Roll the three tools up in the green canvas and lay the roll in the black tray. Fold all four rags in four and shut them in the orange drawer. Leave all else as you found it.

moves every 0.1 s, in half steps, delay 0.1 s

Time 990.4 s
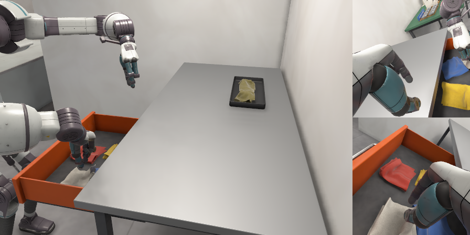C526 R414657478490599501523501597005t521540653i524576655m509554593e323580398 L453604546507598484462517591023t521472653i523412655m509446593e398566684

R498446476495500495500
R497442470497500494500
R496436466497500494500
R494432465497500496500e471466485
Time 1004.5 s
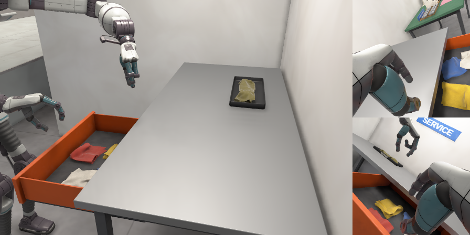C526 R381629503556582509580443518061t521518653i530599655m506598655e259575403 L453604546507598484462517591023t521472653i523412655m509446593e390539679

R469518522501518486500t500509499i500494499m500497499e472552536
R469518522501518486500t500501500i500498500m500498500e474552537
R469520520499520486500t500502500i500496500m500496500
R467524520499520486500t500501500i500498500m500499500
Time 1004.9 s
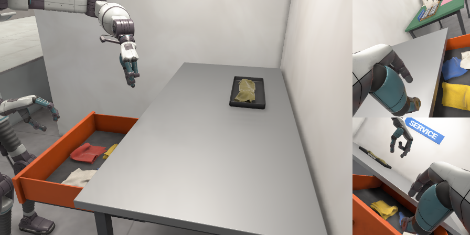C526 R374632507566575502575434507053t521522653i530595655m506595654e252585410 L453604546507598484462518591023t521472653i523412655m509446593e390539679

R469520520501518486500t500509499i500494499m500498499
R467522520501518486500t500500501i500498500m500498500
R467524520501520486500t500501501i500497501m500496501
R467524520501520486500t500501501i500498501m500496501
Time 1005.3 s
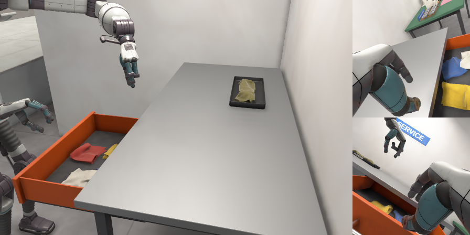C526 R368636510573568494568427496046t521525653i530591654m506592654e245597420 L453604546507598484462517591023t521472653i523412655m509446593e390539679

R469522520501518486500t500504500i500498500m500499500e475544551
R476516515500514490500t501510498i500494498m500497499e486530535
Rt500501500i500499500m500499500e495516517
Ri500501500m500499500
